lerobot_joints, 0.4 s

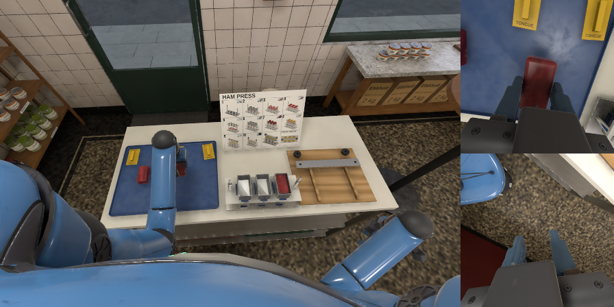R joints 44 -3 113 0 -110 -105, 316 -444 982, 0 0 -100, 87 -49 0, 40. L joints 13 4 109 -1 -102 1, 476 312 1002, 17 5 -98, 26 -97 0, 45. Torso joints 831. Base. Camera 99 13 1744, 54 10 -84, 19 -98 0
{"right_j1.pos": 44.0, "right_j2.pos": -3.2, "right_j3.pos": 113.3, "right_j4.pos": -0.1, "right_j5.pos": -109.9, "right_j6.pos": -104.7, "right_grip.pos": 42, "left_j1.pos": 13.5, "left_j2.pos": 3.8, "left_j3.pos": 108.6, "left_j4.pos": -0.5, "left_j5.pos": -102.3, "left_j6.pos": 1.5, "left_grip.pos": 48, "t1.pos": 831.1, "forward.pos": 0.0, "left.pos": 0.0, "turn_left.pos": 0.0}

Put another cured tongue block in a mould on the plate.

{"right_j1.pos": 44.0, "right_j2.pos": -3.2, "right_j3.pos": 113.2, "right_j4.pos": 0.0, "right_j5.pos": -109.9, "right_j6.pos": -104.8, "right_grip.pos": 42, "left_j1.pos": -1.5, "left_j2.pos": 4.5, "left_j3.pos": 113.3, "left_j4.pos": -2.8, "left_j5.pos": -107.0, "left_j6.pos": 15.2, "left_grip.pos": 36, "t1.pos": 831.1, "forward.pos": 0.0, "left.pos": 0.0, "turn_left.pos": 0.0}
